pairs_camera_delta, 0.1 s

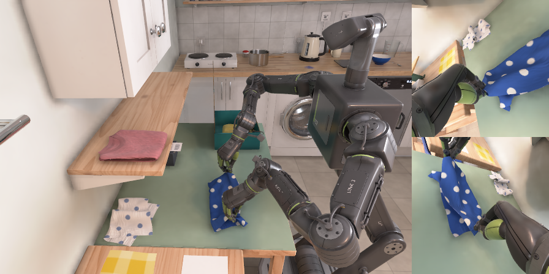R 101 143 1181, 2 86 51, -78 33 -53, 0, tips 12 51 121, 21 44 124, 1 52 126, -12 47 121, -28 49 109. L 97 268 969, 4 86 50, 100 -3 -2, 0, tips 15 -42 124, 22 -52 126, 5 -45 124, -12 -47 122, -28 -49 110. Base. Camera 1625, -3 -86 -51

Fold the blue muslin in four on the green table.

R: position x=+0 y=-2 z=-1 rotation rx=+0.0 ry=+0.1 rz=+0.0 thumb thumb_x=+8 thumb_y=+29 thumb_z=-18 index index_x=-2 index_y=-17 index_z=-9 middle middle_x=+3 middle_y=-13 middle_z=-7 little little_x=+0 little_y=+1 little_z=+0 | L: position x=-1 y=-2 z=-1 rotation rx=+0.0 ry=+0.1 rz=+0.1 thumb thumb_x=+5 thumb_y=-38 thumb_z=-22 index index_x=-3 index_y=+25 index_z=-12 middle middle_x=+0 middle_y=+9 middle_z=-6 ring ring_x=+0 ring_y=+0 ring_z=+0 little little_x=+0 little_y=-1 little_z=+0 | base forward=+0 left=+0 turn_left=+0.0
